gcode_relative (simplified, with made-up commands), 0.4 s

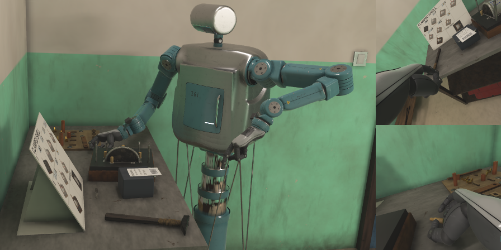R 395 -354 858, 76 28 -58, 35 -94 1, 13, tips 17 27 106, 17 67 108, 6 43 74. L 379 359 988, 0 0 -100, -95 30 0, 0, tips 33 -78 95, 29 -110 121, 5 -40 64. Base. Camera 1724 1170 1535, -76 -59 -26, -63 78 6

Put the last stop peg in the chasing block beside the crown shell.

T1 G91 G1 X2.6 Y-1.7 Z-7.3 A0.0 B0.0 C-0.5 S12.8
